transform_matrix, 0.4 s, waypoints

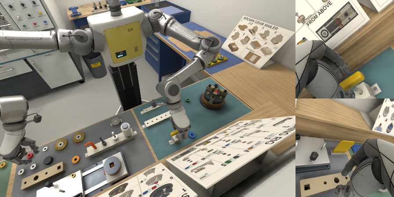R 474 -614 169, 0 1 -100, 71 -70 0, 10, tips 16 33 135, 17 71 136, 7 47 81, -11 43 71. L 673 7 111, -2 6 -100, -100 4 2, 30, tips 14 -25 134, 25 -72 135, 7 -71 135, -11 -44 66. Camera 897 -240 732, -60 27 -75, 47 88 -6
right matrix: 0.705 0.710 0.004 0.474 0.709 -0.705 0.008 -0.614 0.009 -0.003 -1.000 0.169; gripper: 0.010; thumb: 0.016 0.033 0.135; index: 0.017 0.071 0.136; middle: 0.007 0.047 0.081; ring: -0.011 0.043 0.071
left matrix: -0.046 -0.999 -0.020 0.673 -0.997 0.044 0.058 0.007 -0.057 0.023 -0.998 0.111; gripper: 0.030; thumb: 0.014 -0.025 0.134; index: 0.025 -0.072 0.135; middle: 0.007 -0.071 0.135; ring: -0.011 -0.044 0.066

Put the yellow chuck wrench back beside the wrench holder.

right matrix: 0.698 0.716 0.002 0.474 0.716 -0.698 0.005 -0.614 0.005 -0.002 -1.000 0.169; gripper: 0.012; thumb: 0.016 0.033 0.134; index: 0.017 0.072 0.136
left matrix: -0.045 -0.999 -0.021 0.673 -0.997 0.043 0.069 0.007 -0.068 0.024 -0.997 0.111; gripper: 0.045; thumb: 0.014 -0.020 0.134; index: 0.025 -0.081 0.135; middle: 0.007 -0.081 0.135; ring: -0.011 -0.043 0.070
